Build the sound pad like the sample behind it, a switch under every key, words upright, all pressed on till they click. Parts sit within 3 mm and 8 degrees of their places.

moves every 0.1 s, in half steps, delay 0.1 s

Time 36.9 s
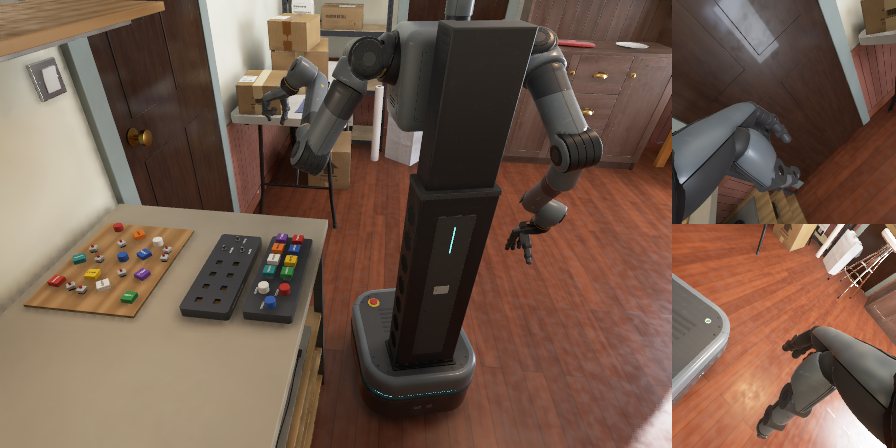C535 R664725532504597475484526595096t517487622i529606623m506607625r482607621e644599481 L441629594492600502596508473022t517480624i526427625m506456575r487460567e481620505

L497500499 B540502555
B542503560
B545503565
B547503568
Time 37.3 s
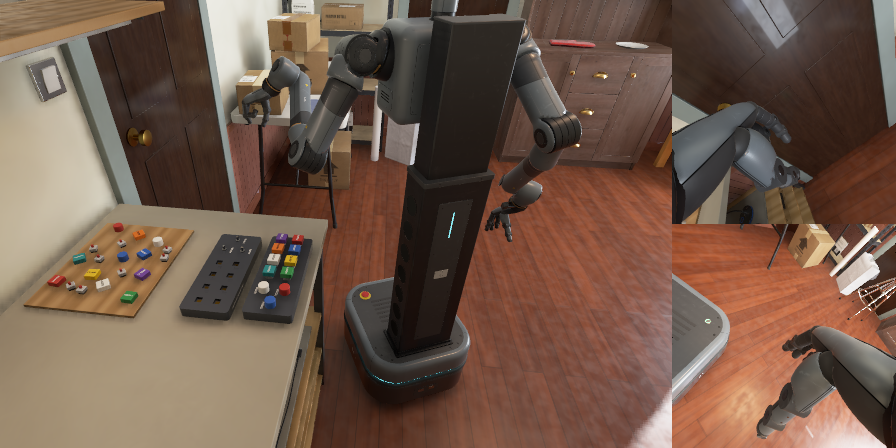C535 R654725565508597476468526591096t517487622i529606623m506607625r482607621e643599512 L424629587492600501599508490022t517480624i526427625m506456575r487460567e479620506

B550504571
B552504575
B553504576
B554504578
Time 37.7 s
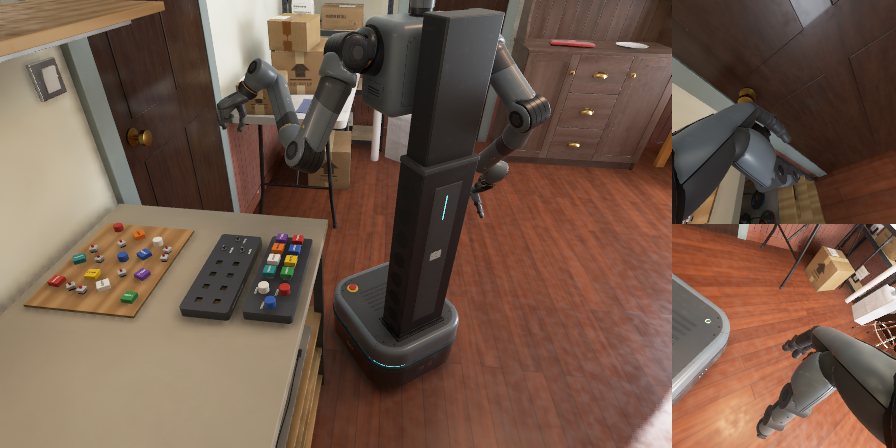C535 R635725603513597478448526582096t517487622i529606623m506607625r482607621e635599549 L405629573492600499599508513022t517480624i526427625m506456575r487460567e476620507

L500500498500498500500 B556505581
B557505583
R498500502 L498502500 B558505583
B559505583
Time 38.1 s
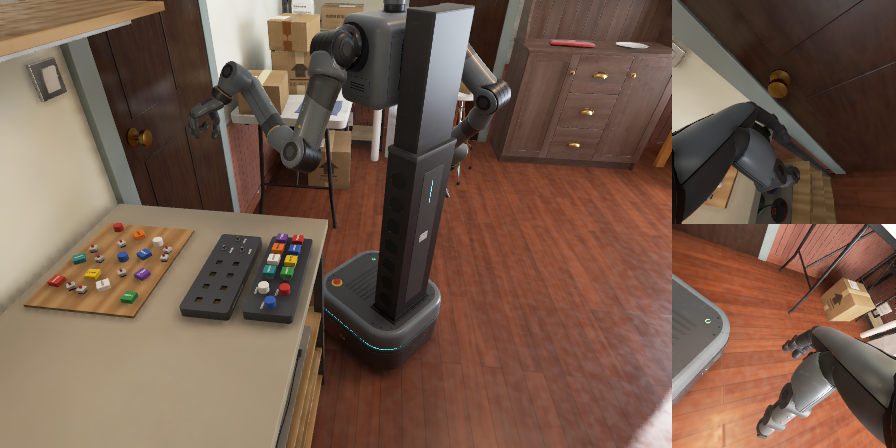C535 R603725639518597482430526566096t517487622i529606623m506607625r482607621e617599588 L388629553492600497592508538022t517480624i526427625m506456575r487460567e473621506

B559505584
B558506584
B558506584
B558506582
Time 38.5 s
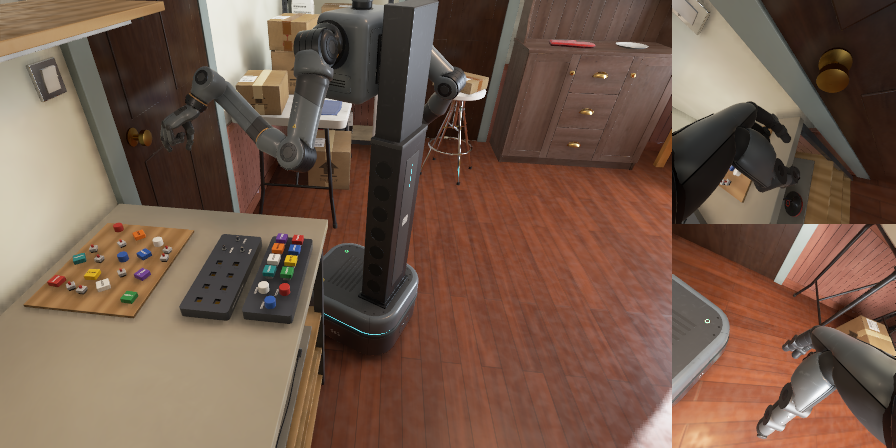C535 R561725667523597487415526545096t517487622i529606623m506607625r482607621e588599622 L376629528494600495579508560022t517480624i526427625m506456575r487460567e471621505

B557505579
B556505578
R501498498 B555505576
B553505574
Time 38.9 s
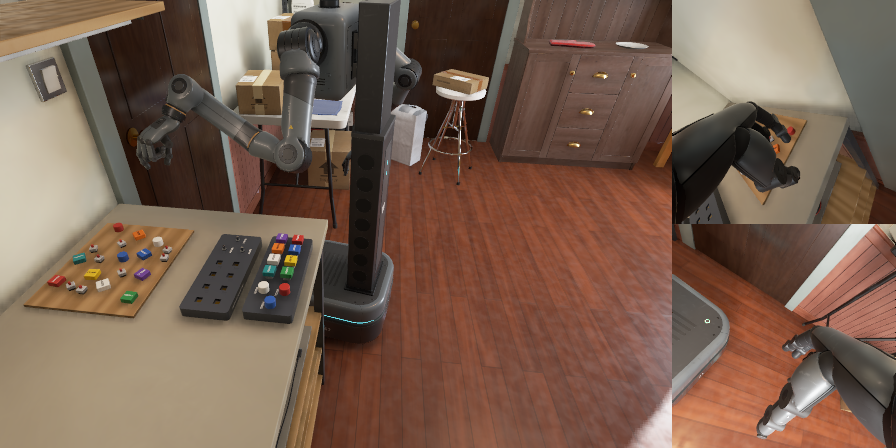C535 R515725683525597493406526522096t517487622i529606623m506607625r482607621e553599646 L371629501495600493561508579022t517480624i526427625m506456575r487460567e469621504

B551504570
B549504566
B547504563
L500500500 B545503560
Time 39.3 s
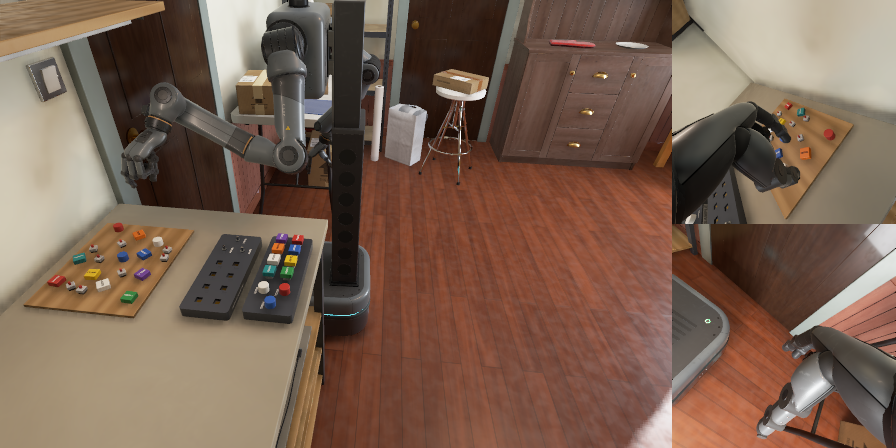C535 R471725687526597499403526500096t517487622i529606623m506607625r482607621e517599659 L373629477497600492542508591022t517480624i526427625m506456575r487460567e468621502

B542503554
B539502550
B536502547
B533502542
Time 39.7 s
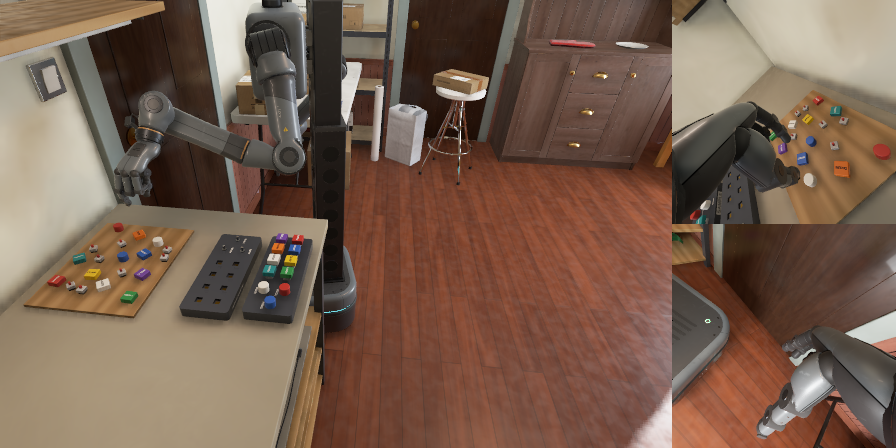C535 R436725683526597504405526482096t517487622i529606623m506607625r482607621e488599664 L378630458498600492524508597022t517480624i526427625m506456575r487460567e466621500

L500500500 B530501538
B527501532
B523501527
R503500501 B519500524
